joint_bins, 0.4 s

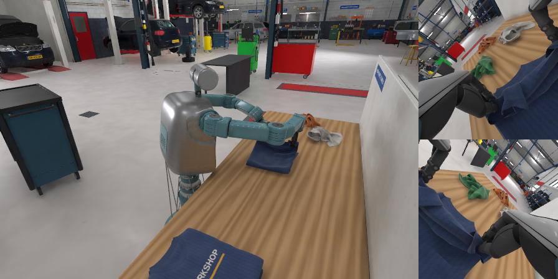R joints 94 39 -90 73 95 -47 -13, 649 -192 922, 3 3 -100, 73 68 4, 2, tips 14 32 125, 21 47 125, 4 50 126. L joints 92 -4 -90 82 48 -109 116, 523 -34 923, 3 2 -100, -81 -58 -4, 1, tips 15 -34 125, 21 -50 125, 4 -50 126. Torso joints 261. Base. Camera -330 -1229 1623, 32 83 -45, 93 -37 -3

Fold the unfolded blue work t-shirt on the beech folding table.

134 153 117 166 120 135 147 0 128 128 128 128 128 128 128 128 128 128 122 125 142 133 119 144 0 128 128 128 128 128 128 128 128 128 128 151 134 131
